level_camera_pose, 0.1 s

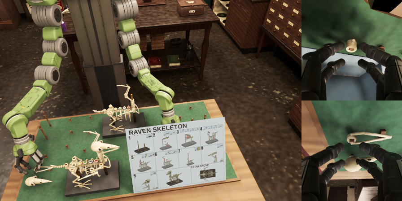R -593 920 533, 5 93 -37, 99 -1 13, 26, tips 19 -21 147, 18 21 146, -18 22 146, -18 -21 147. L 84 938 684, 18 88 -43, 92 0 38, 26, tips 18 21 146, 18 -21 147, -18 -21 146, -18 21 147. Base. Camera 979, -3 69 73, 100 4 0
R352730383505593463599499513026t500500500i500500500m500500500r500500500 L521735421518588457592500538026t500500500i500500500m500500500r500500500 B500500500

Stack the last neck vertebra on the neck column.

L521734421518588457592500538020t500497500i500505500m500503500r500496500
